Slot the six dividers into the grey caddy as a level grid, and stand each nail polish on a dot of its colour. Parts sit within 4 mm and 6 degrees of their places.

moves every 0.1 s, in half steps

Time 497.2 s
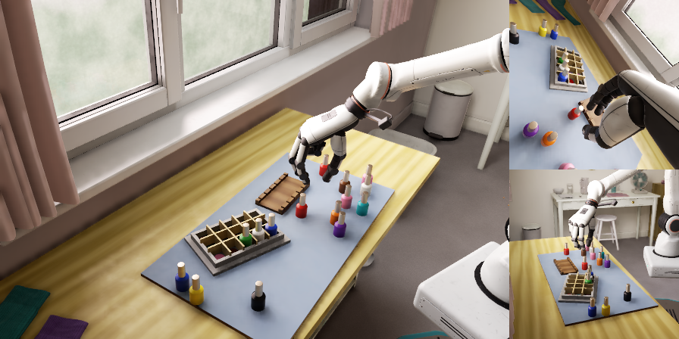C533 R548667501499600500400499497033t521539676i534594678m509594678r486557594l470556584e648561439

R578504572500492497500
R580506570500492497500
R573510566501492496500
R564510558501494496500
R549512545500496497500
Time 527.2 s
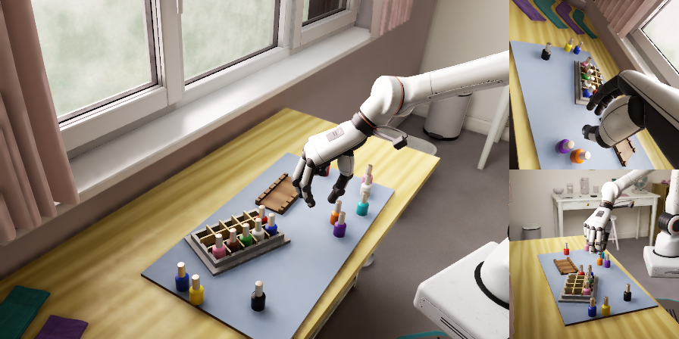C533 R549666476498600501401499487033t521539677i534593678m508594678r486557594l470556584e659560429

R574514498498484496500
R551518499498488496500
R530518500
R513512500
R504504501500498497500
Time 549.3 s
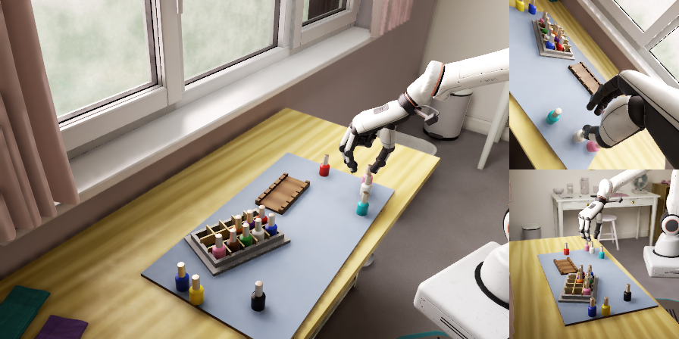C533 R583668517499600500402499520033t521539676i534594678m509594678r486557594l469555584e656560430

R534514521
R516508509
hold
hold
hold
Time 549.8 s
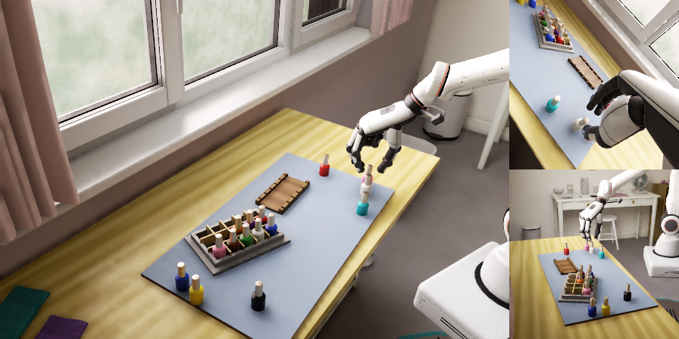C533 R588670520500600500402500520033t521539676i534594678m509594678r486557594l469555584e655560431

hold
R500500500
hold
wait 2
R502514501t500505500i500494500m500495500
R502530501500498500500
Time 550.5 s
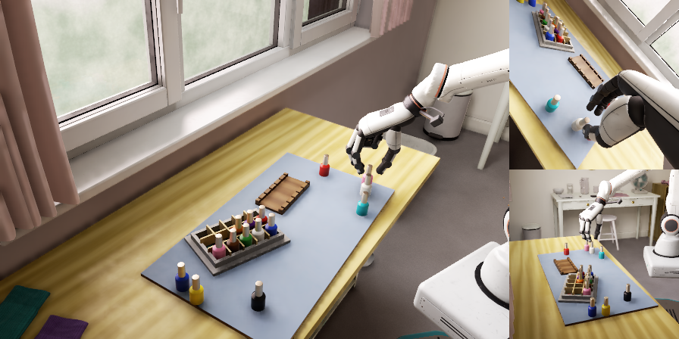C533 R587673520501600500402501520028t521542676i534591678m509591678r486557594l469555584e655560432

R502536501i500494500m500494500
R500530500t500504500i500494500m500494500
R500520500i500494500m500494500
R501512498t500504500i500494499m500494499
Rt500504500i500494499m500494499
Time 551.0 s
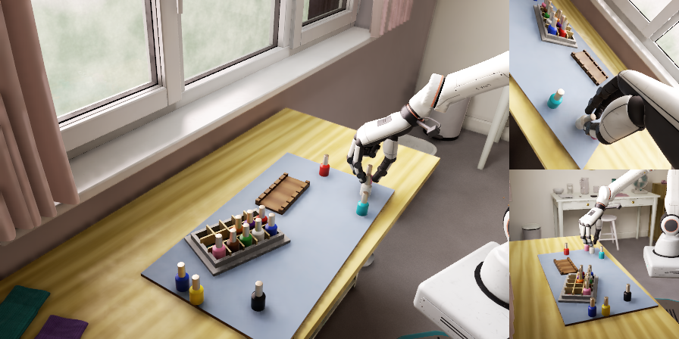C533 R587679520501600500402501519013t521547676i534581678m509582678r486557594l469555584e653560436

Rt500504500i500495500m500495500
R502498501t500504500i500496500m500496500
Rt500499500i500501500m500496500
Rt500501500i499499500m500499500
Rt501507498i499496499m500498499r500500499l501500499
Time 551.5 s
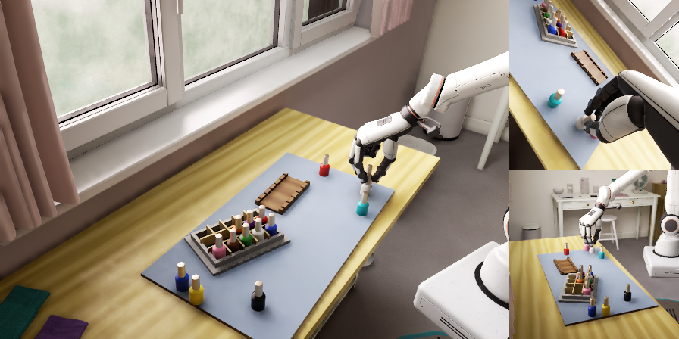C533 R587679520501600500402501519008t521549677i534579678m509577678r486557594l470555584e653560436

Rt501512497i499494498m500497498r500500496l501501496
hold
Ri499494498m500496498r500500496l501501496
Rr500500496l501501497
R500496500r500500496l501501497
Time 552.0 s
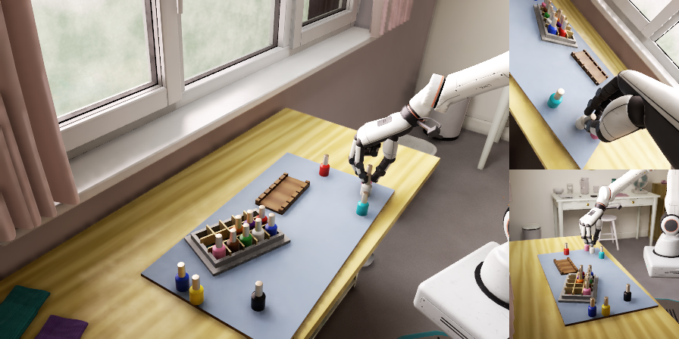C533 R587679520501600500402501519005t521551677i534578678m509577678r486557588l470557578e653560436

R500480500r500501496l500501497
R501460498r499501496l500501497
R500430497t501511497m499496498r499501496l500501497
R498408499r499501496l500501497
R495394496t501512497i498493498m499495498
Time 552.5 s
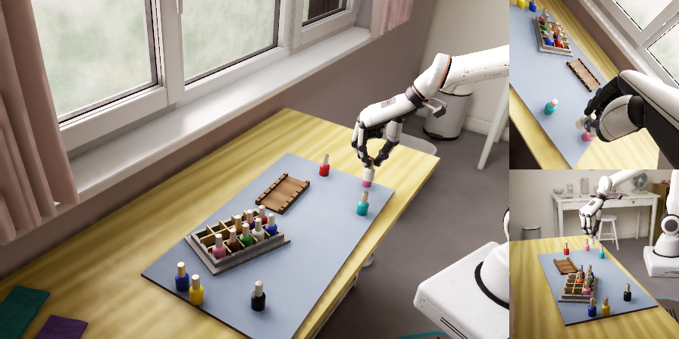C533 R587662520500600501402500519004t521551676i534578678m509576677r486558582l469559573e656560429

R484396491t501513496i498492497r500502498l500501498
R457424475497500498500i498491497
R427462457496500495500t502513496r500502499
R409486448498500493500r499502499
R404496445499500494500
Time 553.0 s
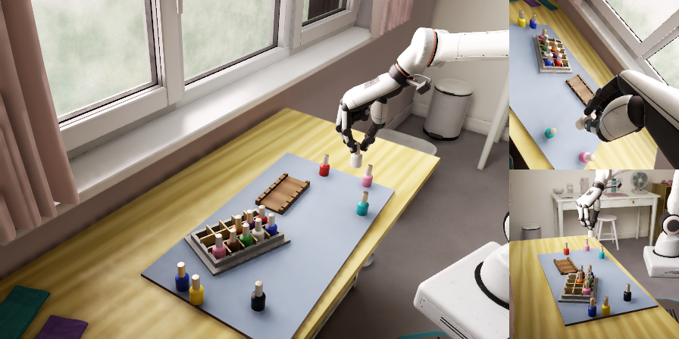C533 R570649511505600499402505519003t521552676i535578679m508576677r485561580l469560572e659561426

R401500442498500496500
R402498443500500497500
R402498443500500497500
R402498443498500499500
R402500443497500498500
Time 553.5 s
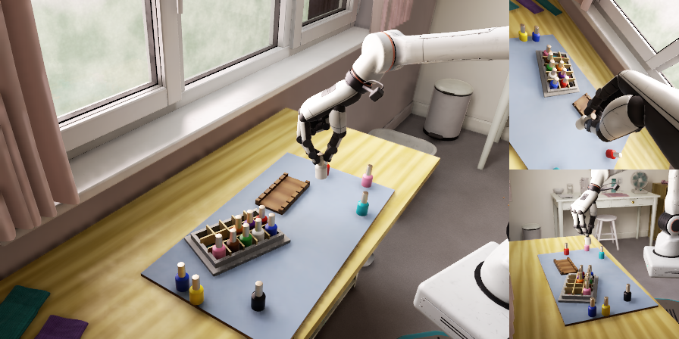C533 R544649495511599498403511520003t521552676i535578679m508576677r485561580l469560572e654560433

R402498443498500496500i497490496
R402498443500500497500
R402498443498498499500
R402500443497498498500
R402500443498500496500
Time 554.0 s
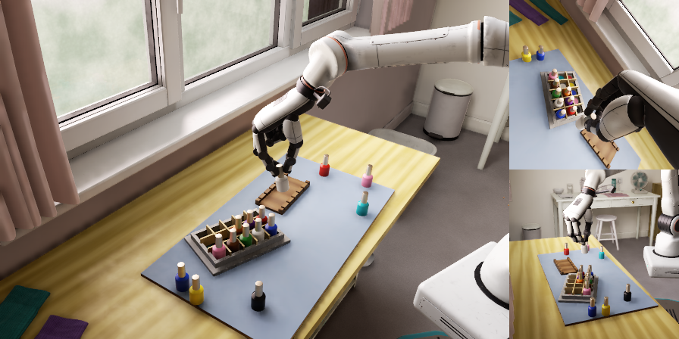C533 R517649480517599497403517519003t521552676i534578678m508576677r485561580l469560572e637563440

R404498445500500497500
R404498445498500499500
R404498445497500498500
R407502447498500496500
R419526454
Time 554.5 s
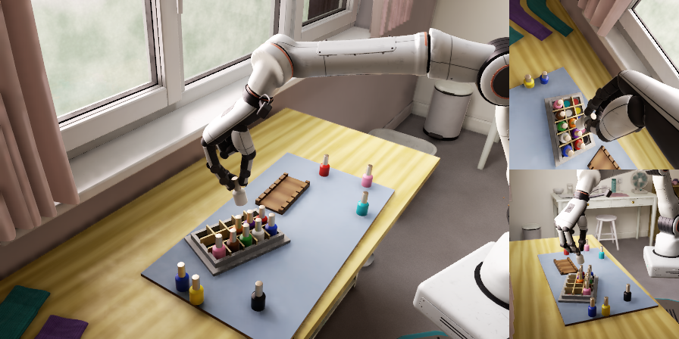C533 R491650465521598496404522519003t521552676i534578678m508576677r485561580l469560572e614571442

R439552464498500499500
R467570480
R488574493
R500560500
R503538502
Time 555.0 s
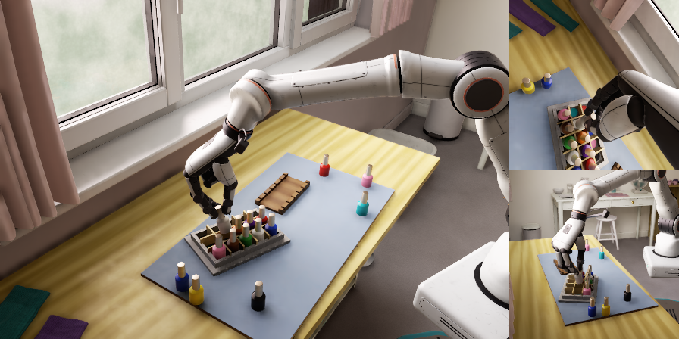C533 R484667461523597496404523518003t521552676i534578678m508576677r485561580l469560572e603577442

R504518501
hold
hold
hold
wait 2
Rt503513496i497489496m500497499
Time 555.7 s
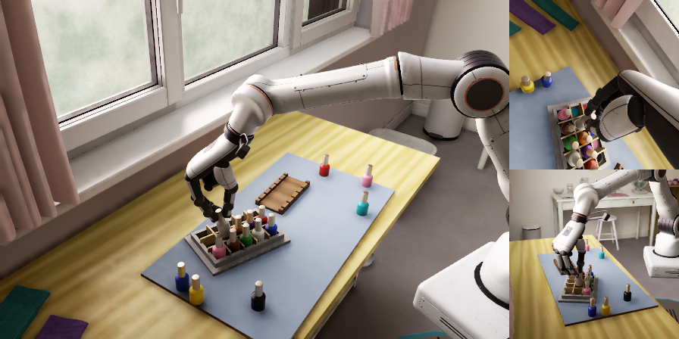C533 R485669461522598496404522518003t521552676i534578678m508576677r485561580l469560572e604577442

R504496501
hold
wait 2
R503500500
R503504500
R503508500
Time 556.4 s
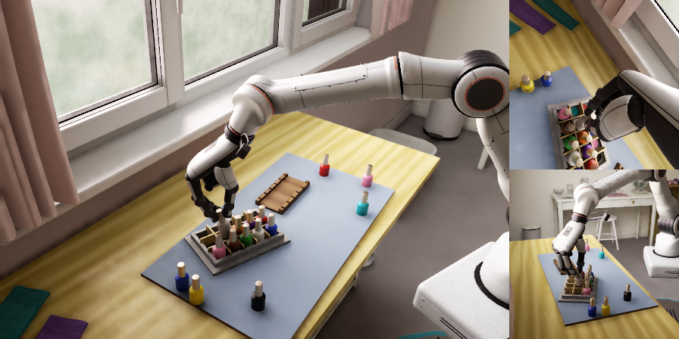C533 R485669461522598496404522518003t521552676i534578678m508576677r485561580l469560572e604577443

R500506500502500501500
R496502502502500504500
R501500498501500508500
R510502497502500514500
R517502498504500515500
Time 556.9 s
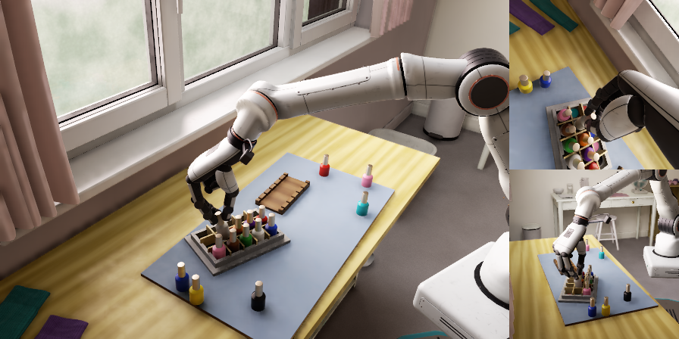C533 R485671461516599497403517519003t521552676i534578678m508576677r485561580l469560572e606575442

R517502498504500515500
R514504498504500515500
R512504497503500512500
R512506497501502508500
R510508497500500507500
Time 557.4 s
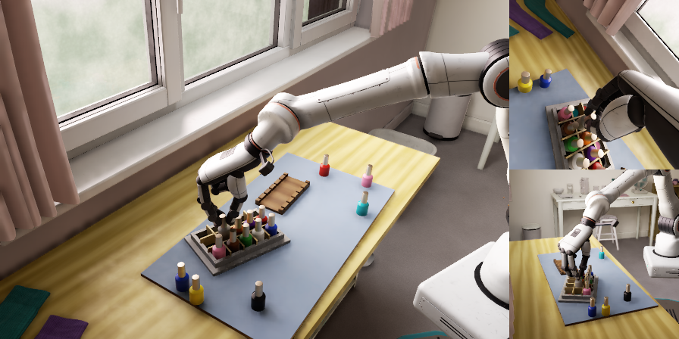C533 R487673461504600500402504519003t521552676i534578678m508576677r485561580l469560572e614571440

R506508499501500506500
R503508500
R503510500
R503510500
R504508501500500503500
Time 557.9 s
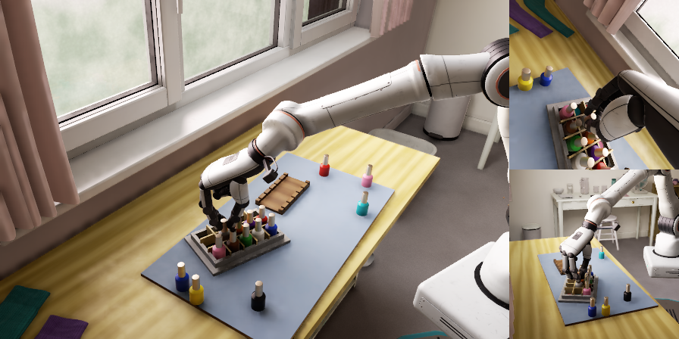C533 R488676461502600500402502519003t521552676i534578678m508576677r485561580l469560572e614571440

R503504500
hold
hold
R503500500500498500500t503511496m500498499
R503500500500496500500t501505499i499495499m500499500
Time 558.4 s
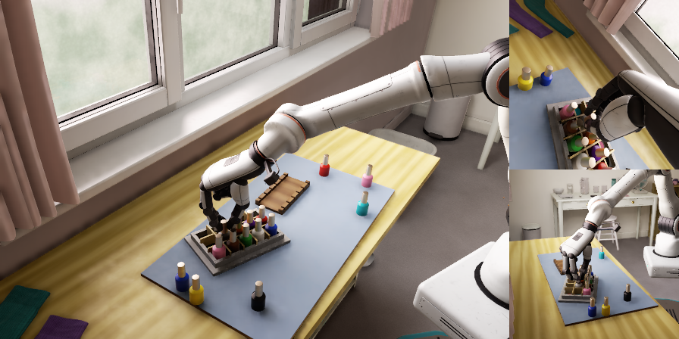C533 R487677461501600500402501519004t521552676i534578678m508576677r485561580l469560572e614570440

R502500501500494500500t500499500i500501500m500501500
R503500500500494500500
R503498500t500499500i500502500m500502500
R503492500t500498500i500502500m500503500
R502478501t500497500i500504500m500505500
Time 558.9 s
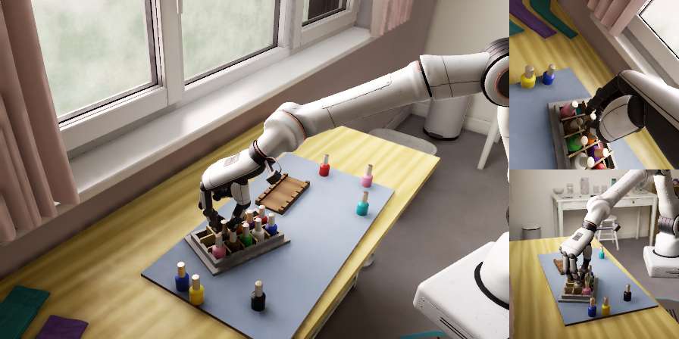C533 R488676461501600500401501515009t521549677i535580679m508578677r485561580l469560572e614570441

R506462502t501491499i499511499m500513500r501497504l501498505
R530454510500498500500t501489500i499513500m500515501r501496506l500498504
R559458522500494500500t500492500r501498509l500497508
R582470534500492500500t500498500i500504500r500499505l500499505
R595486537498492499500m501501500r500500503l501500504
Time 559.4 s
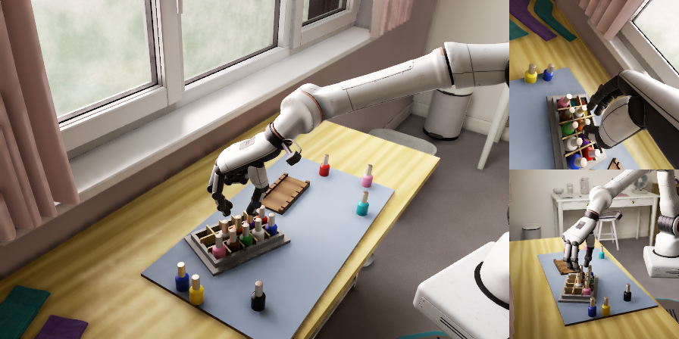C533 R498667465500600501401500512034t521538676i533594678m508594678r486558588l469556580e626566440

R601496539498492499500r499500503l501500502
R603498540498492499500l501500502
R603498540500492497500r500500503l500500502
R603500540500492497500r500500503l500500502
R601502542500492497500
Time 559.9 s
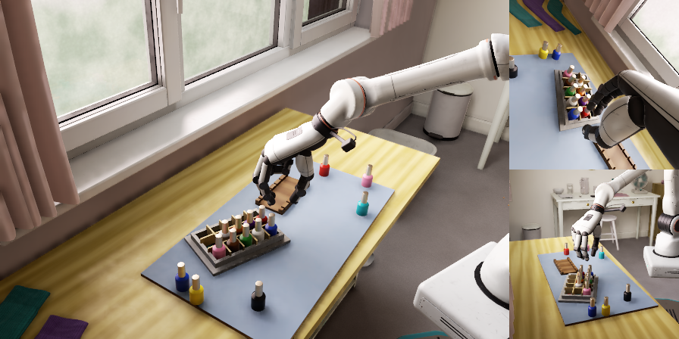C533 R525666476500600500400500504033t521539676i534594678m509594678r486557592l469556583e645561437

R601502542500490497500l501499501
R603502540500490497500l501499501
R601502539500492497500
R601504542500492497500
R601504542500492497500
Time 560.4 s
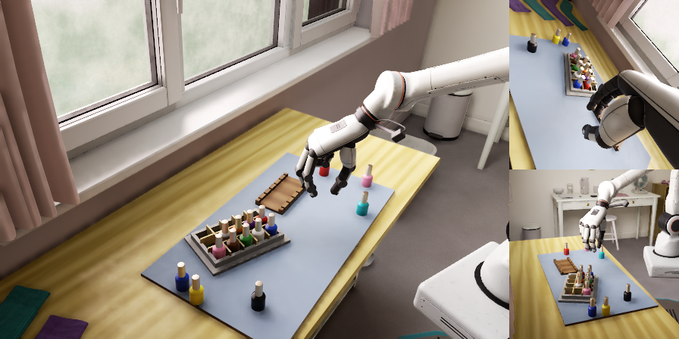C533 R552667487499600500400499496033t521539676i534594678m509594678r486557594l470555585e657560430

R601506542500492497500
R598506539500492497500
R588510537499492494500
R574510531499494494500
R551514521499496494500
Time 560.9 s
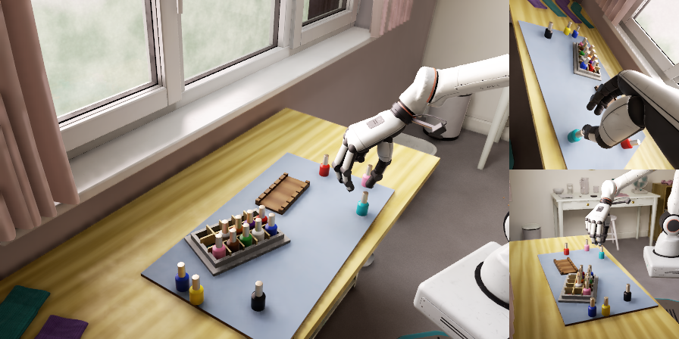C533 R576668497499600500401499490033t521539676i534594678m509594678r486557594l470555585e659561425

R533514513500496497500
R517510508
R506502502500500497500
hold
hold
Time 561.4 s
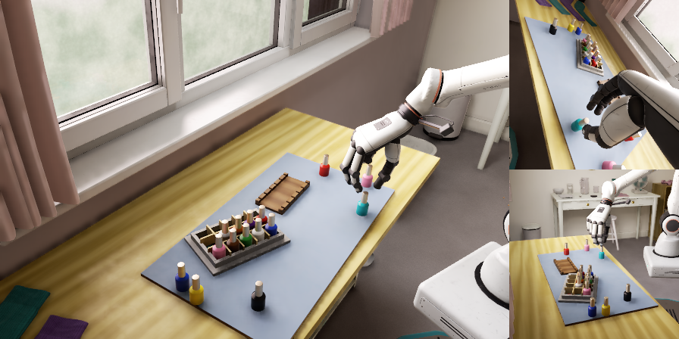C533 R580670498500600500401500488033t521539676i534594678m509594678r486557594l470555585e658561426

hold
hold
R500500500
hold
R500500500
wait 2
R502514501t500504501i500495500m500494500
R502528501
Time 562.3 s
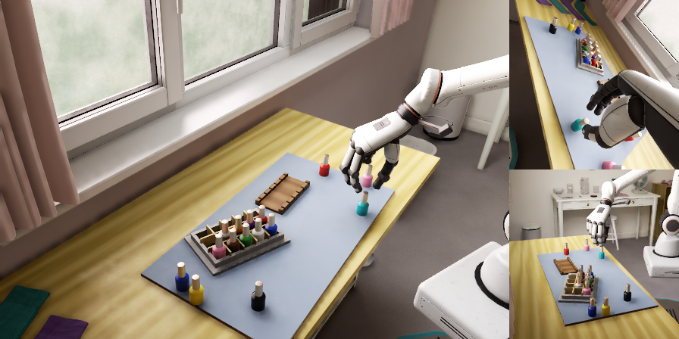C533 R580671498500600500401500488031t521540676i534593678m509593678r486557594l470555585e658561427

R502536501t500504500i500495500m500494500
R503532500t500506500i500495500m500494500
R501522498i500495500m500494500
R500510500t500505500i500495500m500494500
R500502500t500505500i500494500m500494500
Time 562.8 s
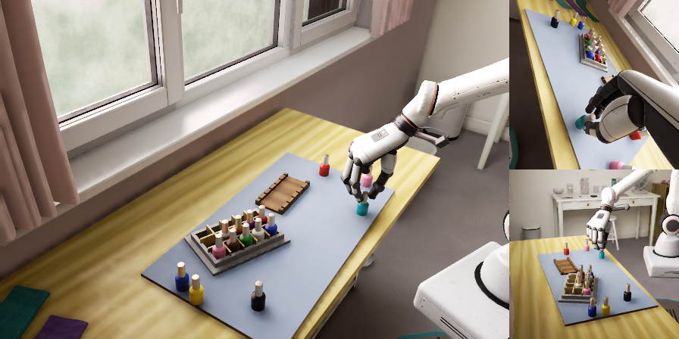C533 R580679498500600500401500488014t522548677i534584678m509582678r486557594l470555585e656560430

Rt500505500i500495500m500494500
Rt500505500i500494500m500494500
Rt500503499i500498499m500498499
Rt500508497i499496498m499497498r500500498l500500498
Rt501514495i498495497m499495496r500500496l501500496
